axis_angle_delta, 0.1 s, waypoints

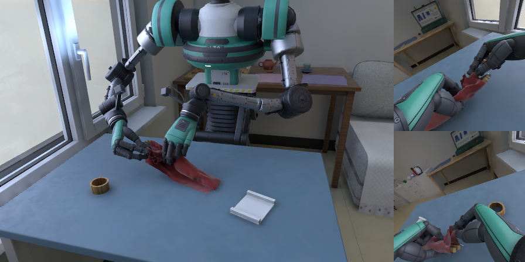R 491 -126 87, 0 87 -49, 98 -11 -18, 0, tips 14 39 126, 24 48 125, 7 51 127, -10 43 56, -22 42 51. L 461 -61 59, -2 -26 -96, -100 5 1, 0, tips 15 -36 124, 24 -50 125, 5 -49 127, -10 -43 56, -22 -42 50. Base. Camera 1180 264 478, -88 -29 -39, -30 95 -3

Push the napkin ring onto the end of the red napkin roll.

right position: -0.5 0.6 1.2; thumb: 0.1 1.5 -0.5; index: -0.2 -0.4 -0.2; middle: -0.1 -0.7 -0.4; ring: -0.1 0.0 0.0; little: 0.1 -0.2 0.1
left position: -0.1 0.0 -0.1; thumb: 0.1 -1.3 -0.4; index: -0.2 0.7 -0.3; middle: 0.0 0.7 -0.4; ring: 0.0 0.0 0.0; little: 0.1 0.1 0.1
base: 0.0 0.0 0.0
